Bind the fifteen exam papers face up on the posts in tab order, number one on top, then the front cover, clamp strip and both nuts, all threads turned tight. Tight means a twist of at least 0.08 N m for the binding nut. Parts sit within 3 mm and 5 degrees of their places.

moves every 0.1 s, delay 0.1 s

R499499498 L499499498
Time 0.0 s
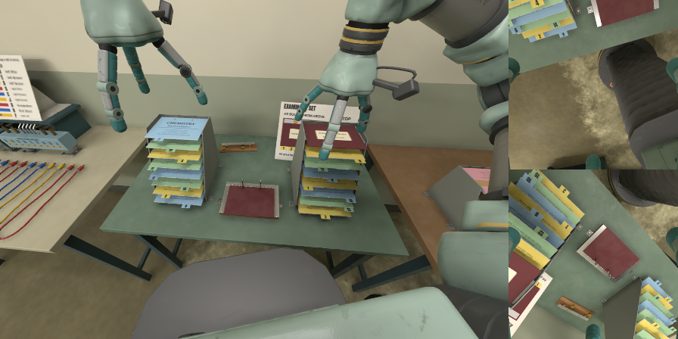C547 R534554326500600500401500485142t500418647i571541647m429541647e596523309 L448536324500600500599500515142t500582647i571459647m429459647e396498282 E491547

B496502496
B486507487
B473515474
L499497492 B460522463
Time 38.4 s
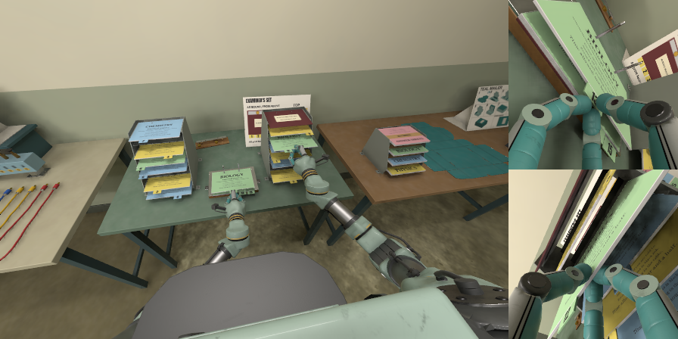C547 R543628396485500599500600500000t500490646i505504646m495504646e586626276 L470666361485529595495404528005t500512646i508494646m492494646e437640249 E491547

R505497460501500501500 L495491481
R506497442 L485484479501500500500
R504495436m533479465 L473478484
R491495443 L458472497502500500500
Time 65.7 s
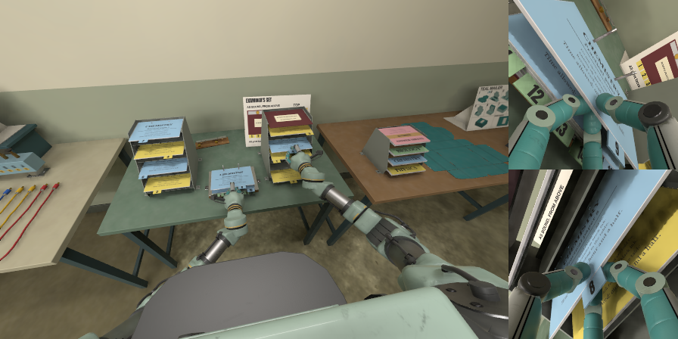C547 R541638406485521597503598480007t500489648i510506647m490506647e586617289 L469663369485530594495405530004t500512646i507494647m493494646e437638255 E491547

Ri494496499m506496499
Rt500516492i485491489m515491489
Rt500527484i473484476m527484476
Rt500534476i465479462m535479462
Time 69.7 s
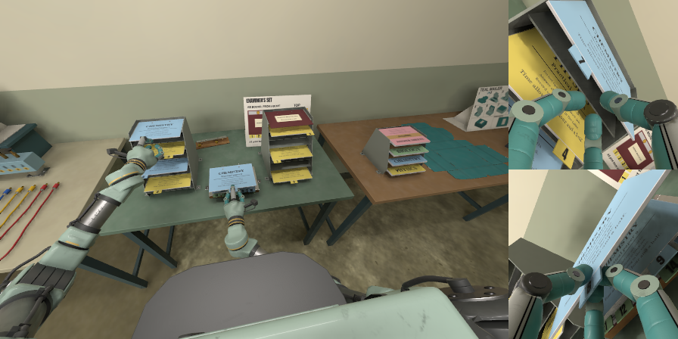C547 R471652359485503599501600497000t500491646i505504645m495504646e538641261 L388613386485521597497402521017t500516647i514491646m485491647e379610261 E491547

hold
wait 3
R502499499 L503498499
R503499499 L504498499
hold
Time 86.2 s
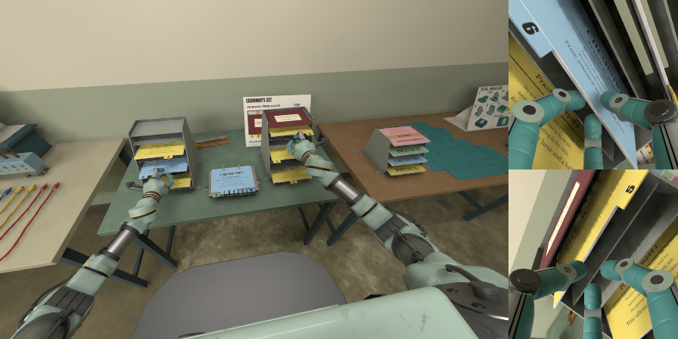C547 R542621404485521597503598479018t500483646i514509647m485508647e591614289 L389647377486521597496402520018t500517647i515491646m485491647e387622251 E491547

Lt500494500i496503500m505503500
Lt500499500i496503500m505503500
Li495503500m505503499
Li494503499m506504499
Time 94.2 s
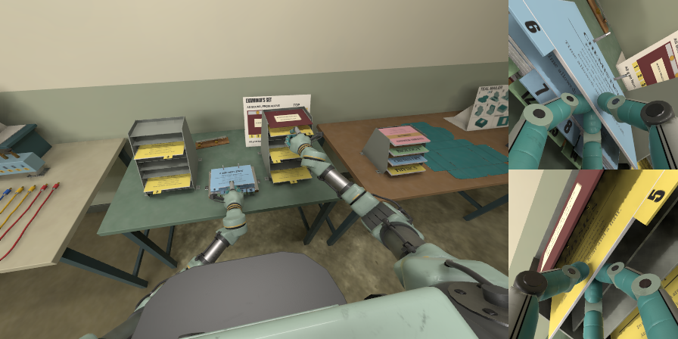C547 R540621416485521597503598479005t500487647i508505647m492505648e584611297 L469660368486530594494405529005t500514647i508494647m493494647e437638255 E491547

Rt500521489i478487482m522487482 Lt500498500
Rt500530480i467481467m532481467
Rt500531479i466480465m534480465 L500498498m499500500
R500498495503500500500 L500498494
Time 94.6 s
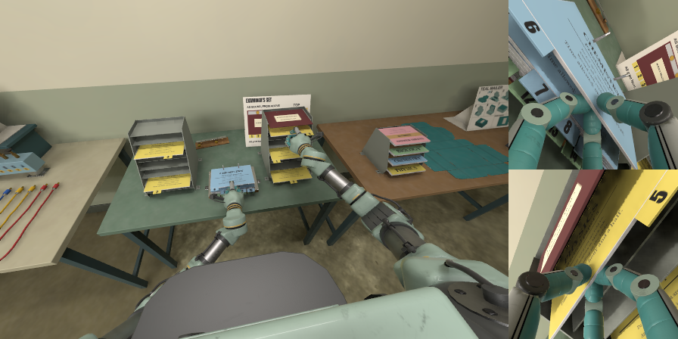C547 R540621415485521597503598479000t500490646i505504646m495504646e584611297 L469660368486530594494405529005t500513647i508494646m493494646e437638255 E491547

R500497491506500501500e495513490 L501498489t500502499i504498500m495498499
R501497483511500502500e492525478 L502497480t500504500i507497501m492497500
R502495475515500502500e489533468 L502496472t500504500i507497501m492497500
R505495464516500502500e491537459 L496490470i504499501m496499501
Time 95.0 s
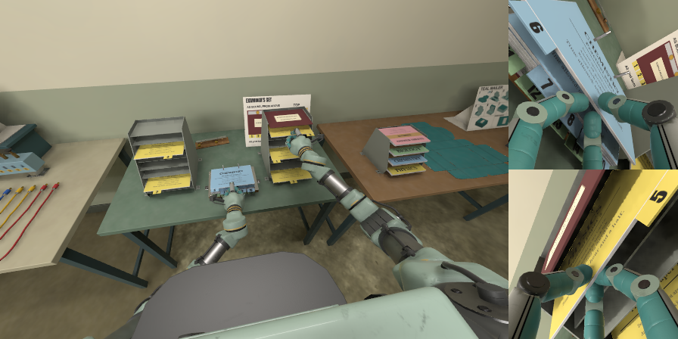C547 R540621414485516598502599484000t500491645i505504645m495504645e583614294 L469660366486530594494405529011t500514646i511493646m489493646e436639252 E491547

R507495455514500502500e495536452 L487484475501500500500i501500500
R509495445510500501500 L473477487502500500500
R510495439 L460473499502500501500
R509495435 L450468509503500501500
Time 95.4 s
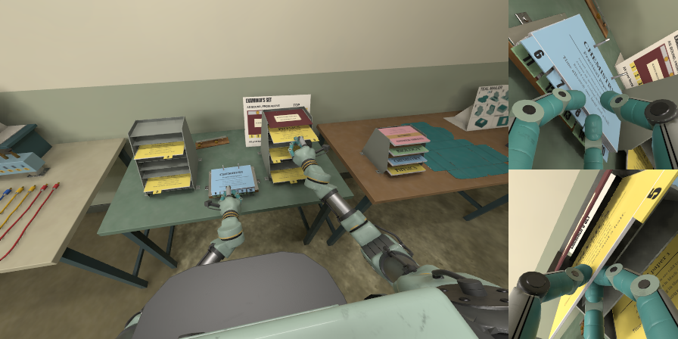C547 R542620399485500599500600500000t500491645i505504645m495504645e582625281 L465655358486529595494404529018t500517647i515492647m485491647e432641246 E491547

R506496436 L446466514503500501500
R494496442 L443465516503500501500
R480497452 L443465516503500501500
R461497465 L442464517503500501500
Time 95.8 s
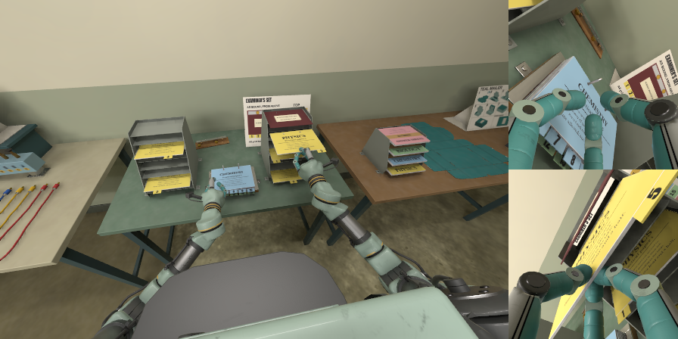C547 R543619380485499599500600501000t500491645i505504645m495504645e589629264 L448645363486526595495403526018t500517647i515492647m485492647e420639248 E491547

R446498476 L442465517503500501500
R436498483e447523500 L441465517503499501500
R432498487e440522502 L441466516
R430498487e437520502 L441471515502500500500
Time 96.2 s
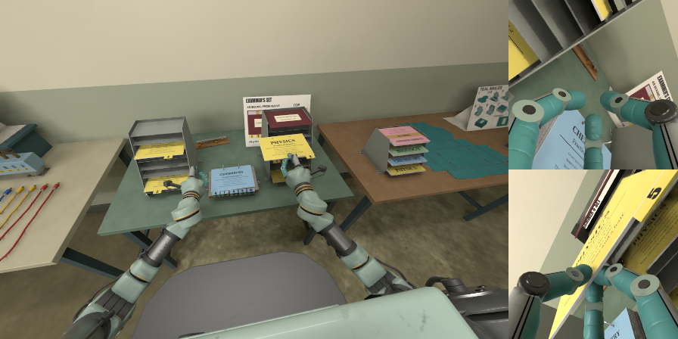C547 R527619372485499599500600501000t500491645i505504645m495504645e581634260 L430635369485523596496403523018t500517647i515492647m485492647e406633252 E491547

R430498487501500500500e438516503 L439476513502500500500
R431499487e438512502 L437486510
R432500487 L435494508
R435505487 L436499507
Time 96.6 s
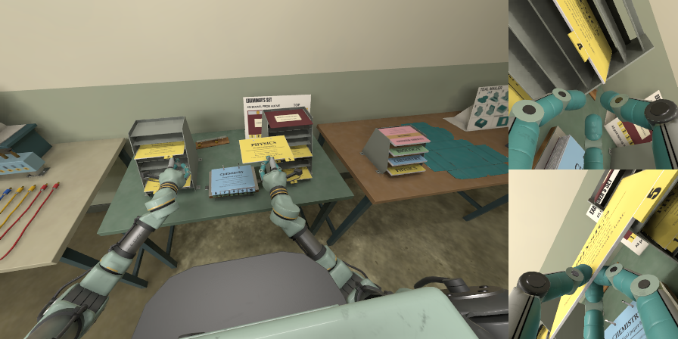C547 R506619369485499599500600501000t500491645i505504645m495504645e562640260 L411628373485521597496402521018t500517647i515492647m485492647e392625253 E491547

R440513487 L440502505
R449527486499500500500t500529479 L451502504
R457540486498499500500e468502489 L464501502
R463550485497499500500e481500496 L480500501
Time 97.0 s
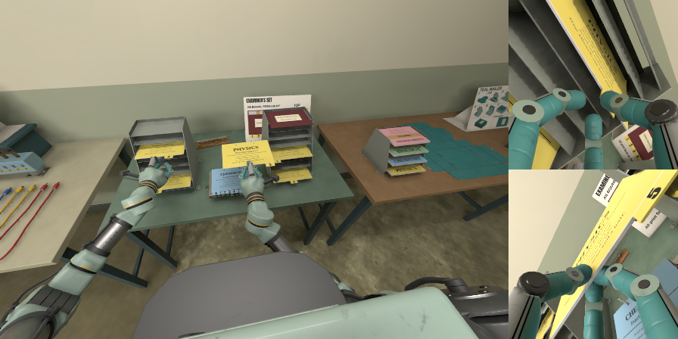C547 R487624365485499599500600501000t500491645i505504645m495504645e545642258 L393629376485521597496402521018t500517647i515492647m485492647e382618252 E491547

R467555486e490498505
R470555486498500500500e494496514
R473552487498500500500e495495519
R478542489e494496518
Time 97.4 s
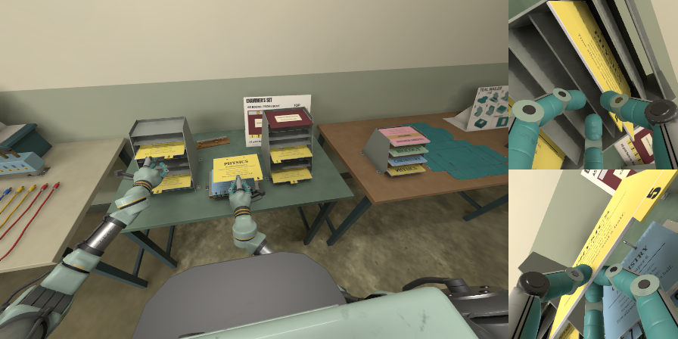C547 R476642362485502599500600498000t500491645i505504645m495504645e539642257 L389630376485521597496402521018t500517647i515492647m485492647e379616251 E491547

R485531492498500500500e494496514
R491517495e495497510
hold
hold
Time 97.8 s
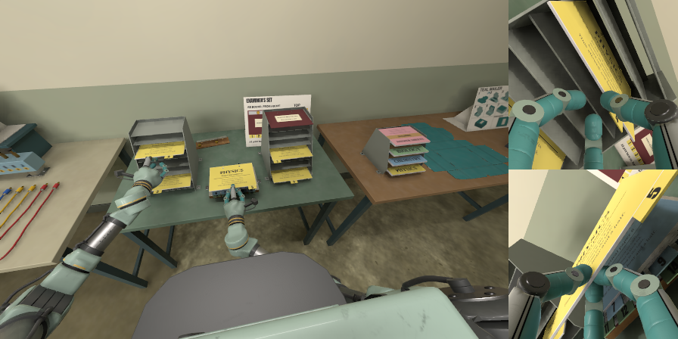C547 R471652359485503599500600497000t500491645i505504645m495504645e538641262 L390630376485521597496402521018t500517647i515492647m485492647e380616251 E491547

hold
hold
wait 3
R503499500 L503498499
hold
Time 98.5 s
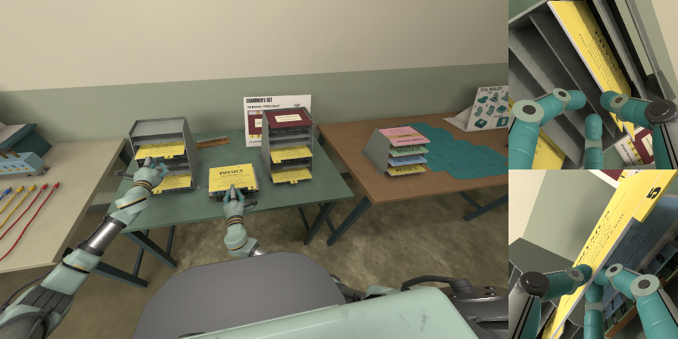C547 R470652359485504599500600496000t500491645i505504645m495504645e538641262 L390630376485521597496402521018t500517647i515492647m485492647e380616251 E491547

hold
R502498499
hold
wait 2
R501499504
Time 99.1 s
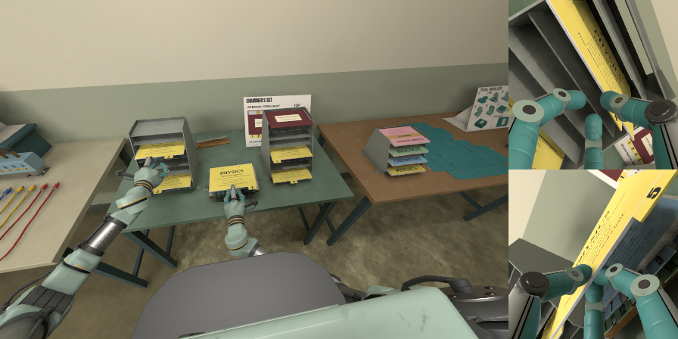C547 R471652359485504599500600496000t500491645i505504645m495504645e538641262 L390630376485521597496402521018t500517647i515492647m485492647e380616251 E491547

R500500509
R499501517499500500500
R497503522
R498504523
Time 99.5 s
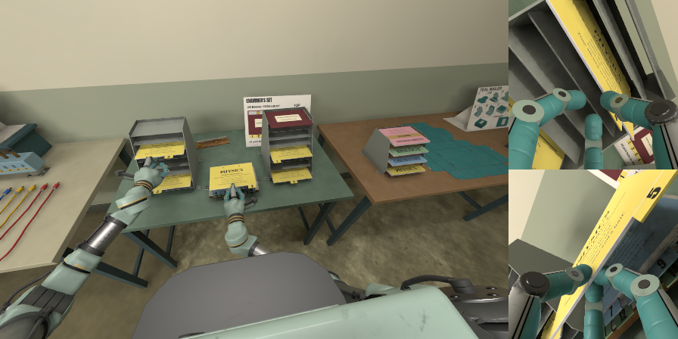C547 R471653363485504599500600496000t500491645i505504645m495504645e538640264 L390630376485521597496402521018t500517647i515492647m485492647e380616251 E491547

R498505519499500501500
R499505512499500501500
R500506506
R501505502
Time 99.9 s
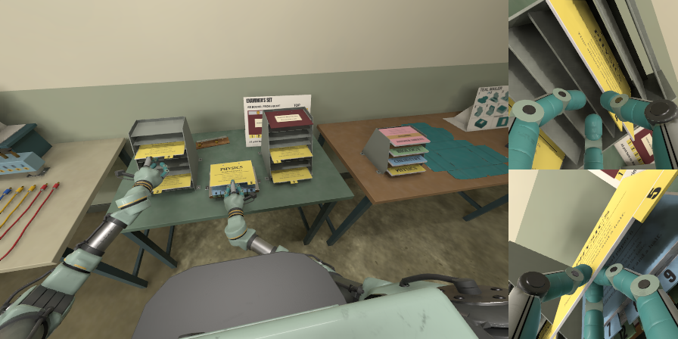C547 R470655368485506599500600494000t500491645i505504645m495504645e535638269 L390630376485521597496402521018t500517647i515492647m485492647e380616251 E491547

R501504500
R501502499
hold
hold
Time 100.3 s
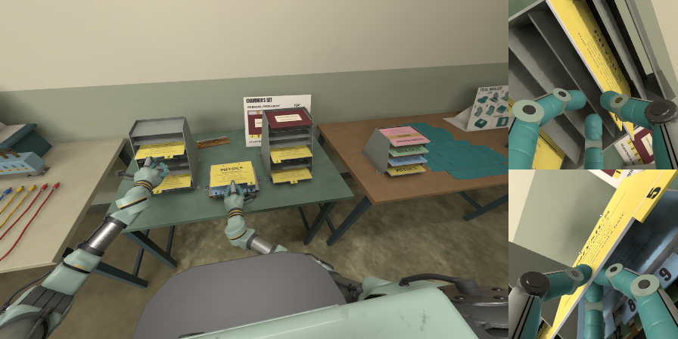C547 R470657369485506599500600494000t500491645i505504645m495504645e534638270 L390630376485521597496402521018t500517647i515492647m485492647e380616251 E491547

hold
R502499499497500499500 L501498504
R502500499493500499500 L500498510
R502502500487500498500 L499498520
R501503500483500497500 L497498527
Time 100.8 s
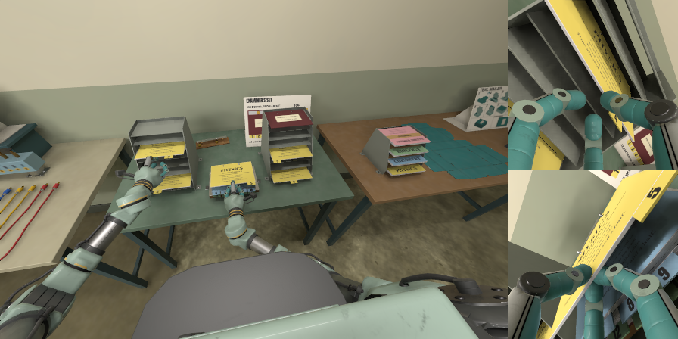C547 R470657369485507599500600493000t500491645i505504645m495504645e534638270 L390630377485521597496402521018t500517647i515492647m485492647e380616252 E491547

R500502500483500497500 L498499527
R500502499486500498500 L498499522
R500501498491500499500 L499498513
hold
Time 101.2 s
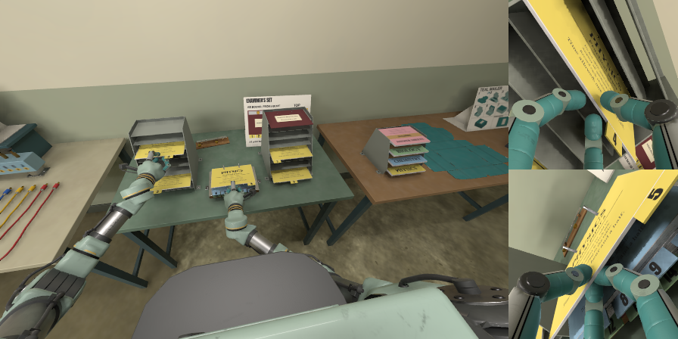C547 R470659369486526596503597474000t500491645i505504645m495504645e534638269 L389630385485521597496402521018t500517647i515492647m485492647e383614259 E491547

hold
Rt500522485i473484476m526484476 Lt500496500i496502500m504502500
Rt500508496i490494494m510494494 Lt500495500m505502500
Rt500499500i501500500m499500500 Lt500495500i496502500m505503500
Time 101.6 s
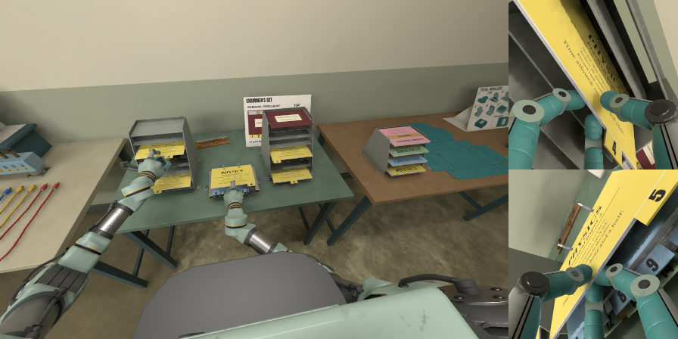C547 R470660369486530594503596471000t500491645i505504645m495504645e533638269 L389630387485521597496402521018t500517647i515492647m485492647e383614261 E491547

Rt500498500i502501500m498501500 Lt500495500i495503500m505503500
Lt500495500m505503500
Lt500500499i495503500m505504500
L501498499501500500500t500501499i494504499m506504499
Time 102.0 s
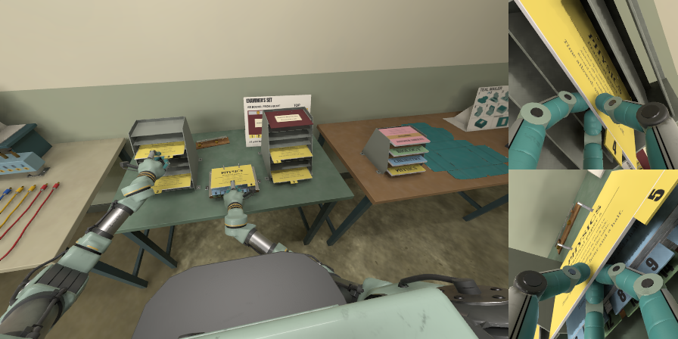C547 R470660369486530594503595470005t500488646i508506646m493506646e533638269 L389630387485521597496402521007t500511647i510494647m490494648e383614261 E491547

R502498496 L502498496503500501500t500498499i496503499m504503498
R502498492m501499499 L502498493505500501500t500485493i485509489m516510488
R503499491i499499499 L503498492505500501500t500474484i473516475m529517474e503507494
R502499493t500501499 Lt500467477i465521463m536522462e496498498
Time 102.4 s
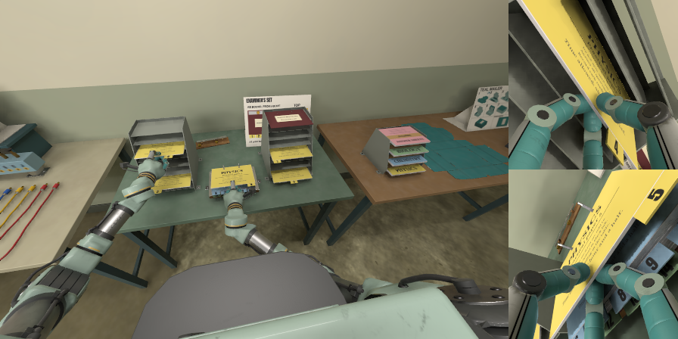C547 R470659368486530594503595470005t500488646i508506646m493506646e533638268 L389630386485519597497402519002t500511647i507495647m494496647e384615260 E491547

Le490489503
Rt500500499 Li467521465m534521464e488485506
R502498493t500495500i505502500m494502500 L502497493504500501500t500470478
R504497482t500493500i506503500m493502500 L503496484510500502500
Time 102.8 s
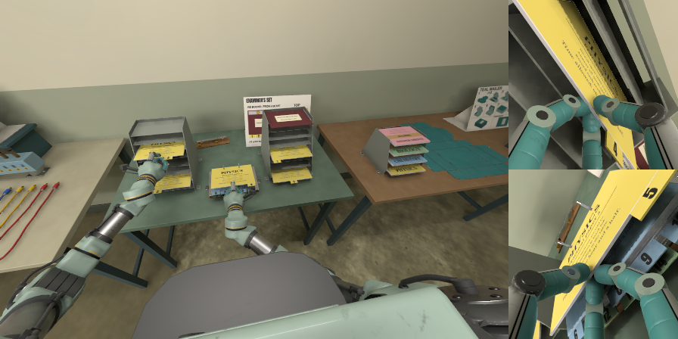C547 R470659367486530594503595470005t500488645i508506646m493506646e534639267 L389629385485516598497401516000t500508646i505495646m495495646e382614259 E491547

R511496474t500495501i506503501m493503501 L506496470514500502500e512527470
R520496471t500499501 L508495458514500502500e513530459
R532499478501500500500m498501501 L509494447511500502500
R545503488 L511494440507500502500
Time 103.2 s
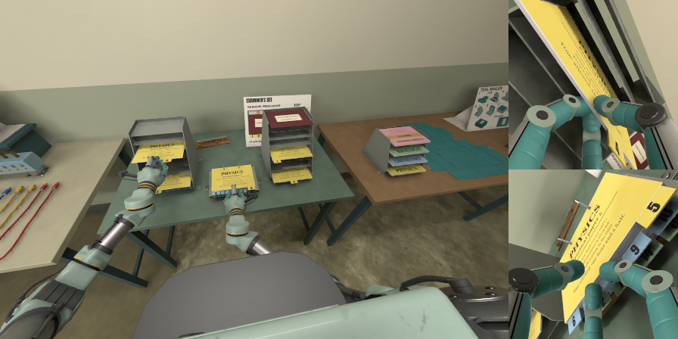C547 R472659360486530594503595470017t500482646i513508646m486508646e537641262 L390629378485505599499400505000t500508646i505495646m495495646e383619252 E491547

R555507499502500500500 L512495436
R562509506 L515496437
R565510508502500500500 L524496447
R566510509i501500500 L535496461
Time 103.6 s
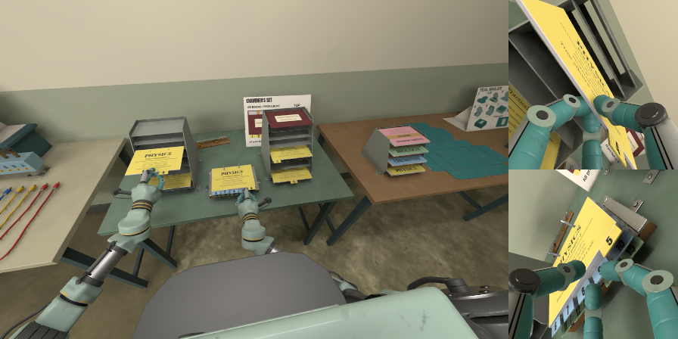C547 R487661359486529595503596472018t500483646i514509646m485509647e551642259 L393628360485499599500400499000t500508646i505496646m495495646e382623234 E491547

R566510509502500500500 L548497479501500500500
R567510510 L559498494
R566511512502500500500 L567499504
R566510515 L570498509
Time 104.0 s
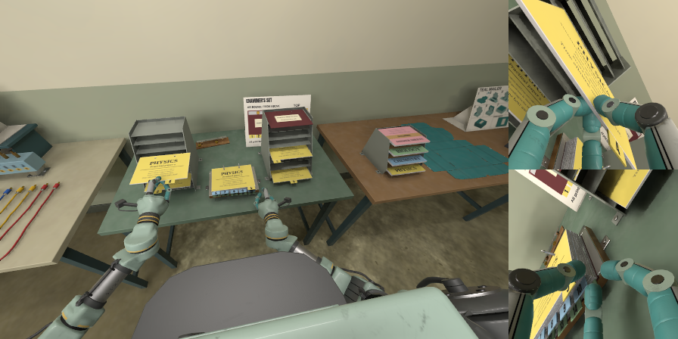C547 R508664362486527595503596473018t500483646i514509646m485509647e567640258 L405627350485499599500400499000t500508646i505496646m495495646e386627228 E491547

R564510518 L572498510
R563509521 L571498510
R560508523 L571499510
R557507524 L570500510
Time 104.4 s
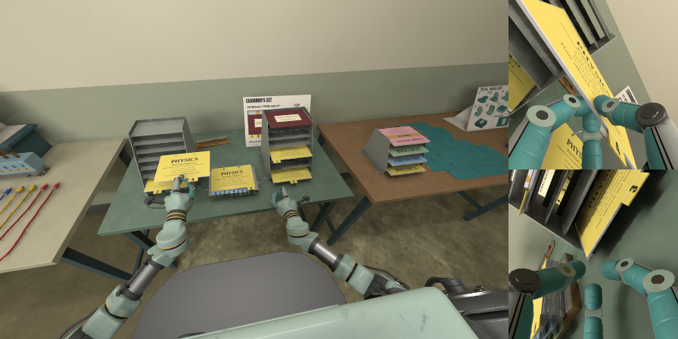C547 R525668366486526596504597474018t500483646i515509646m485509647e580635258 L424627353484499599500400499000t500508646i505496646m495495646e400635235 E491547

R548506521 L567505510
R537505516 L563514509
R524502510 L556527507499500500500
L550538506498500499500
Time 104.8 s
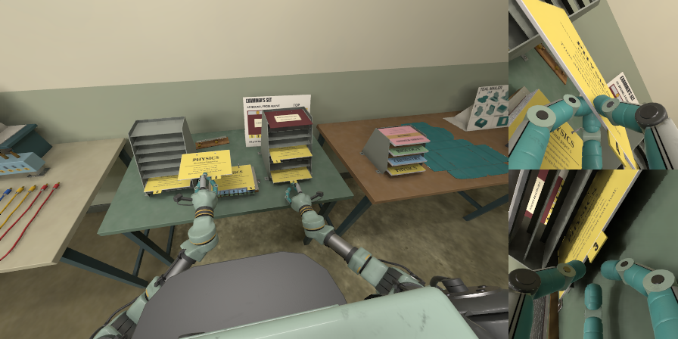C547 R543671374486526596503597474018t500483646i515509646m485509647e587631261 L448629356484499599500400499000t500508646i505496646m495495646e417640241 E491547

L544546505497501499500
L541549504497501499500e532500513
L534543504497501499500e526499514
R499499499 L526533503e520498513
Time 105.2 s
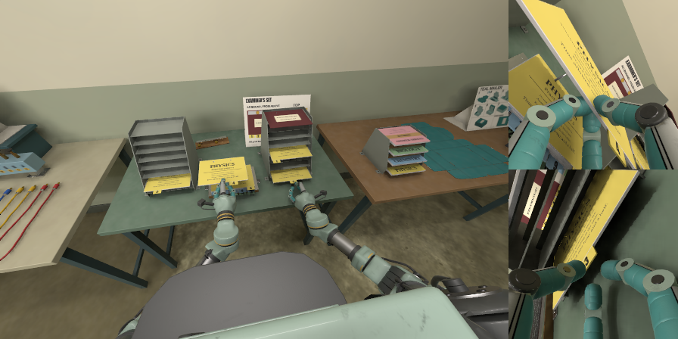C547 R547671375486526596503597474018t500483646i515509646m485509647e588630261 L463643359485501599499400501000t500508646i505496646m495495646e431642243 E491547

L516521501e515499509
L508511500499500500500e508499505
hold
hold
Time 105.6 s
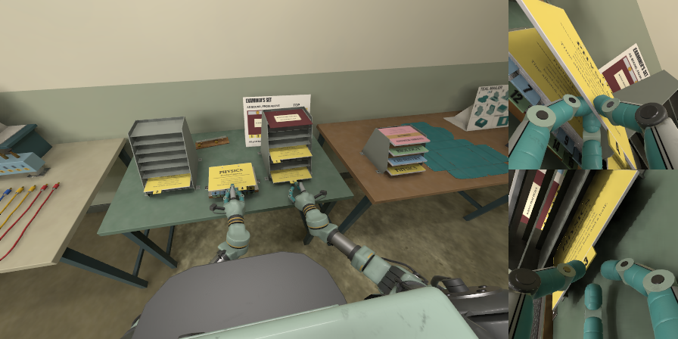C547 R547671375486526596503597474018t500483646i515509646m485509647e588630261 L470652359485503599499400503000t500508646i505496646m495495646e436641246 E491547

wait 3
R499498499 L498498499
R498498499
hold
L498499498
